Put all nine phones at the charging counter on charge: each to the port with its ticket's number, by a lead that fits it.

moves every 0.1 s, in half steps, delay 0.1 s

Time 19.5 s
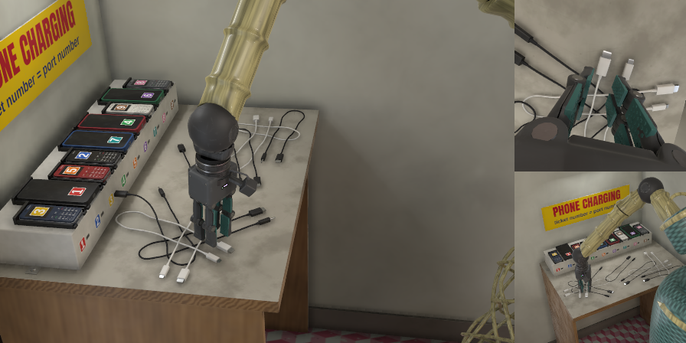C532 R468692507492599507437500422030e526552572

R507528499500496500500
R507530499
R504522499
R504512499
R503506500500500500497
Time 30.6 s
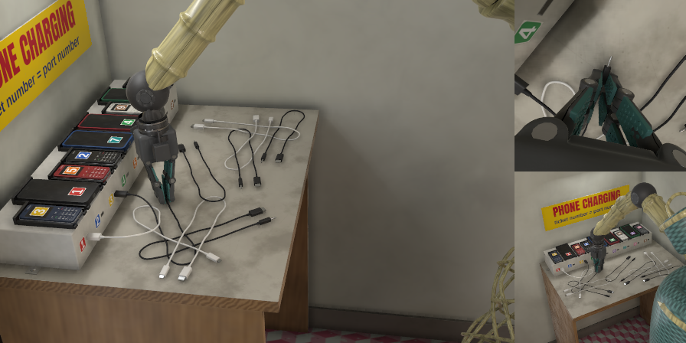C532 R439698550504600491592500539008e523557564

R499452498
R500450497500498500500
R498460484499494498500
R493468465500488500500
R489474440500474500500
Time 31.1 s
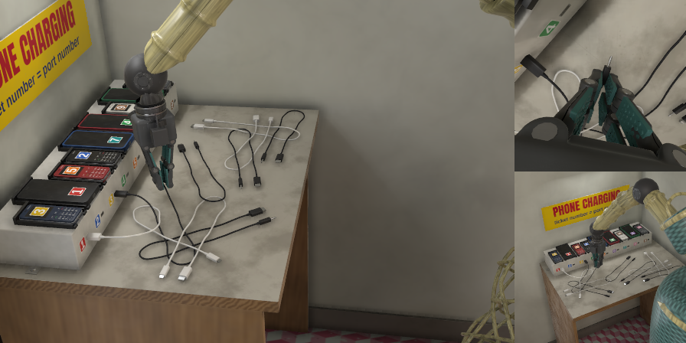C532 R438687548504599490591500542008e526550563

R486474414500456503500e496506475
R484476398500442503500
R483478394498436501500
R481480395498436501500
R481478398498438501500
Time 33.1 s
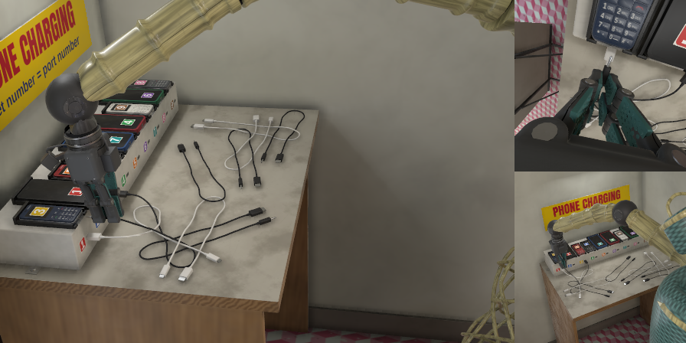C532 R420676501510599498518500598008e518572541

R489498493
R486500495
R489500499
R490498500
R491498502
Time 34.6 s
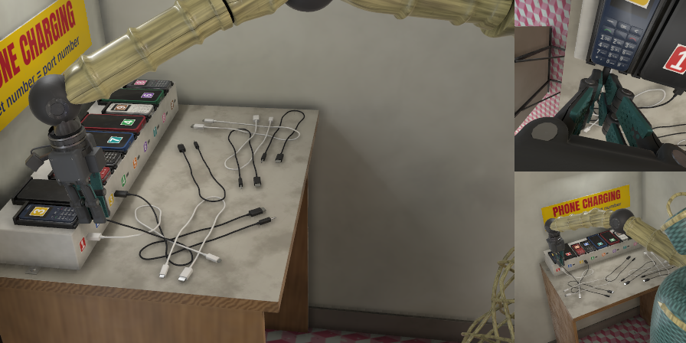C532 R414675501511599498518500598008e516581538

hold
hold
R498500501500500500522
hold
hold
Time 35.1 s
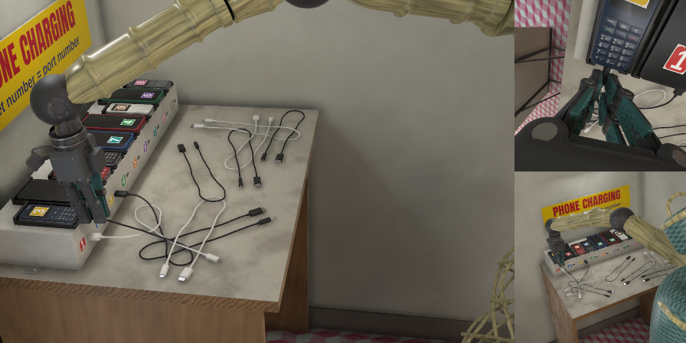C532 R414676501510599498518500598014e516580538

hold
R502494499
R506480498
R510466503
R514464515e509458521
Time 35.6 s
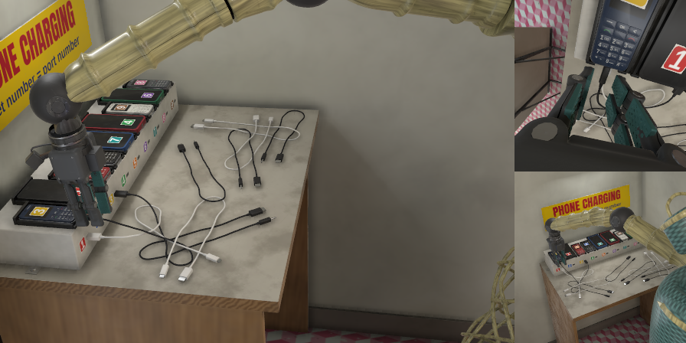C532 R414674501510599498518500598030e517579539

R516474530500502500500e507458532
R519492546500506500500
R520502561502512499500
R525508577502520499500
R526512591502528499500
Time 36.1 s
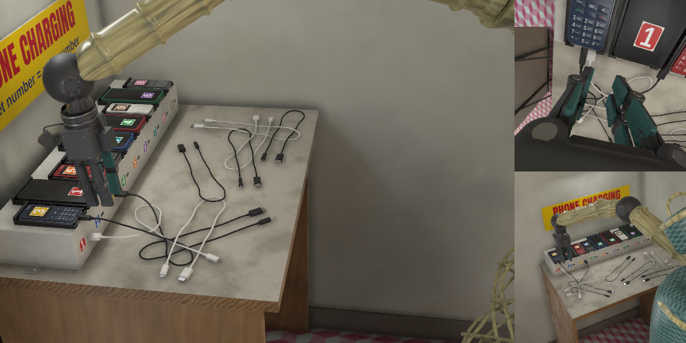C532 R419669511510599498523500597030e519567547

R529516599502534499500
R529518599503536500500
R529516599503538500500
R531514598502538499500e514472557
R529516599502538499500e513476559
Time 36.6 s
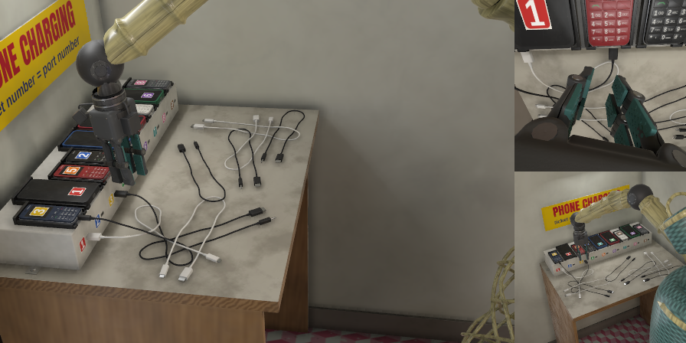C532 R427674539509600496555498584030e524555564

R529518602502538499500
R529516599500538500500
R529516599501538502500
R529514599501538502500
R529516599502538499500
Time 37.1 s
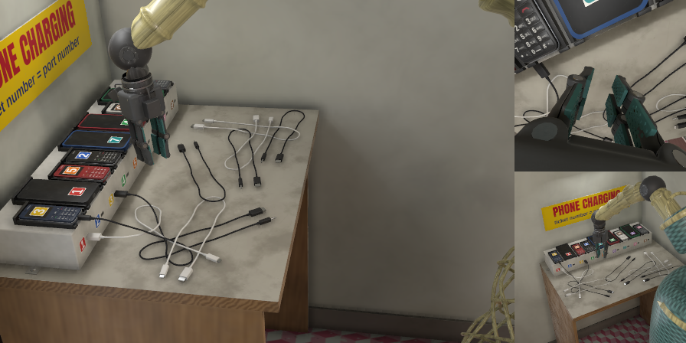C532 R435679566507600494581498559030e528549578

R528516600500538500500
R528518595500534500500
R527518586501526502500e512500551
R524518576501518502500e513502549
R517522560498510501500e507508538
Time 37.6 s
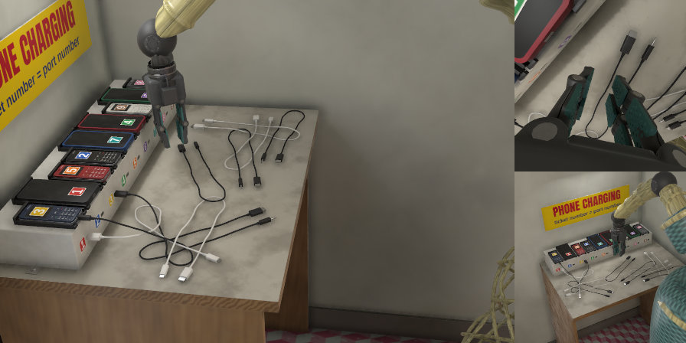C532 R443684592505600492595498532030e531548592

R513526543498504501500e501514530
R507530522
R505530509498500501500
hold
R502504499
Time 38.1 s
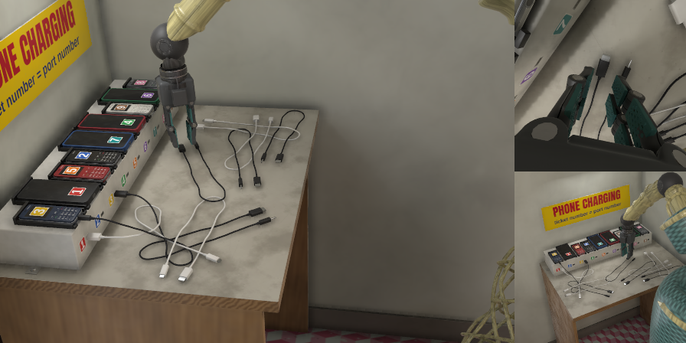C532 R445692600503599490596500529030e531552597

hold
hold
R500500500
hold
R500508497
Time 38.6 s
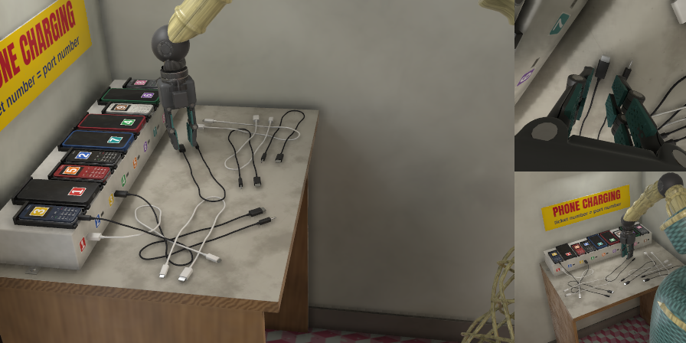C532 R445692600503599490596500529030e531552597

R498522494
R498530494500502500500
R498526497
R499514498
R500504497501500502497
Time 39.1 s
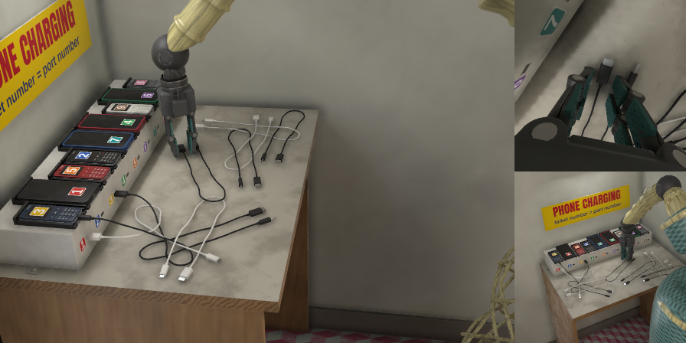C532 R444697599503599490596500528030e529556597

hold
hold
hold
hold
R500504500499500498490
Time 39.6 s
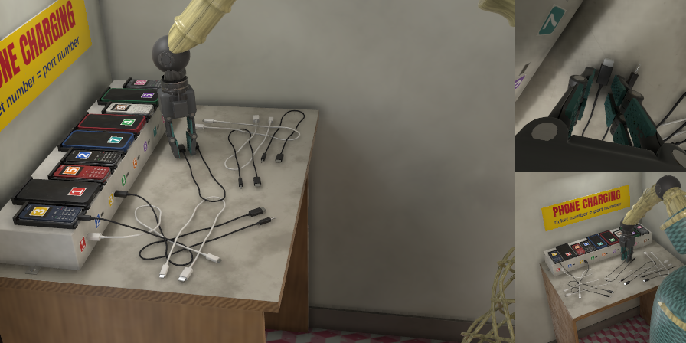C532 R444697599503600491596500528027e528556596

R500504500499500498490
R502504499500500500483
hold
hold
R502504499499500498500
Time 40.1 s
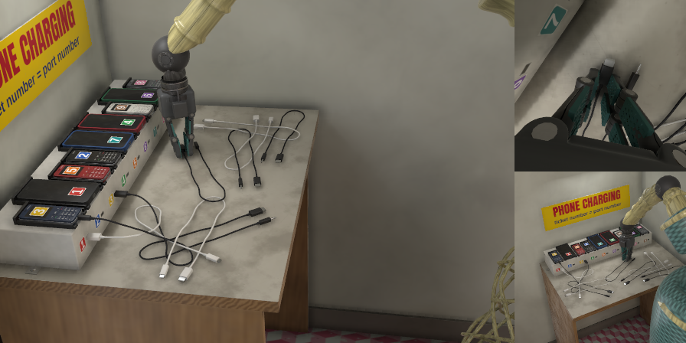C532 R444698599503600491596500529015e528556596

R502500499
R502486499
R499472493500496500500
R497468480498478501500
R494476467500458503500
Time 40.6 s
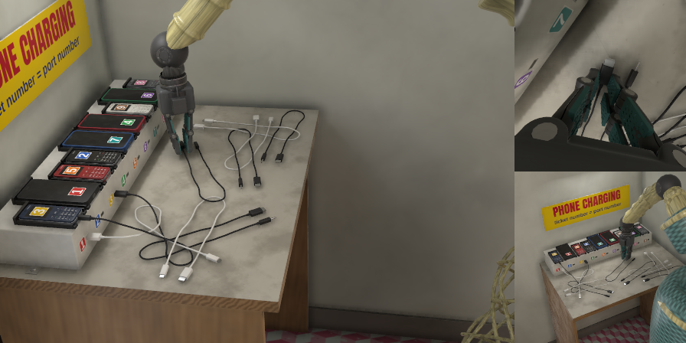C532 R444693597503599490594500535015e530553596

R490484462500440503500
R489490460500430503500
R492494461498428501500
R492494461498428501500e496514511
R490494462500428500500e493516508
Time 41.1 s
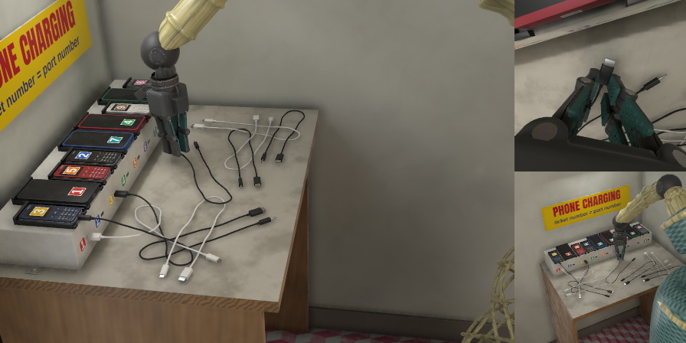C532 R441691587506600492555503584015e529555597

R489496460500434500500e490516497
R484496457502450499500e488516481
R478494459504470499500e485516474
R475496474503488498500e483520475
R474498493502498499500e485520481
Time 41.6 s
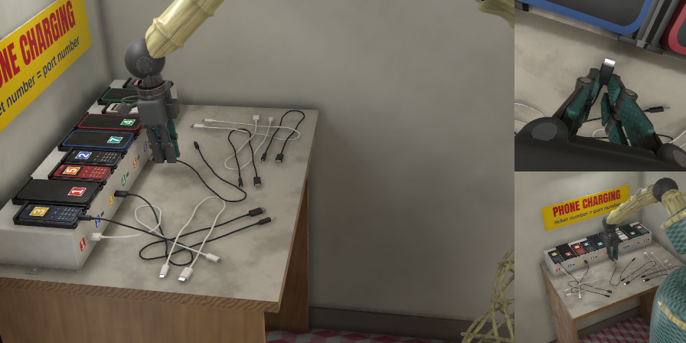C532 R437689577509600497519501598015e527559594

R484500500e492512493
R497500500500500500500
R502498499
hold
hold
